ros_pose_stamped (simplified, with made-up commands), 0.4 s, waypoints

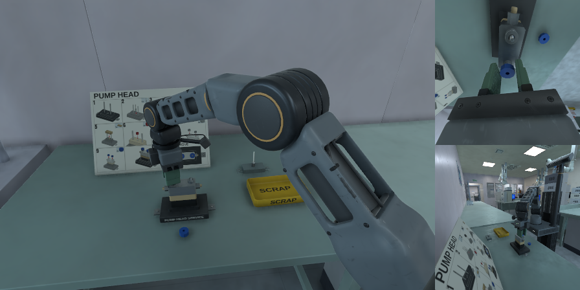R 482 363 129, 1 0 -100, -94 -34 -1, 30. Base. Camera -86 253 544, 87 -3 -49, -5 -100 -2
pose: {position: {x: 0.4824, y: 0.3629, z: 0.1295}, orientation: {x: -0.819, y: 0.573, z: -0.001, w: 0.004}}
gripper: {position: 0.0298}
base: {forward: 0.0000, left: 0.0000, turn_left: 0.000}

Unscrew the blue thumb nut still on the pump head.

pose: {position: {x: 0.4826, y: 0.3630, z: 0.1292}, orientation: {x: -0.500, y: 0.866, z: 0.004, w: 0.003}}
base: {forward: 0.0002, left: 0.0000, turn_left: 0.000}
